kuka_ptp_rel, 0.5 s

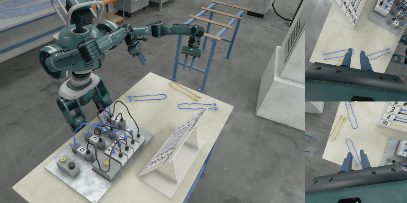R joints 121 -1 -90 101 92 -75 75, 369 146 333, 42 25 -87, 50 -86 -1, 24. L joints 100 35 -78 51 106 -98 -57, 605 253 329, 7 -39 -92, -98 -21 1, 25. Torso joints 451. Base. Camera 996 -820 1038, -37 65 -66, 84 54 6

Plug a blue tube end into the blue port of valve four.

R: PTP_REL {A1 0.01, A2 0.08, A3 0.02, A4 0.10, A5 -0.01, A6 0.01, A7 0.03}
L: PTP_REL {A1 0.02, A2 -0.01, A3 -0.01, A4 0.07, A5 -0.01, A6 0.01, A7 0.08}
SET_base({forward -14.0, left 40.4, turn_left 14.53})
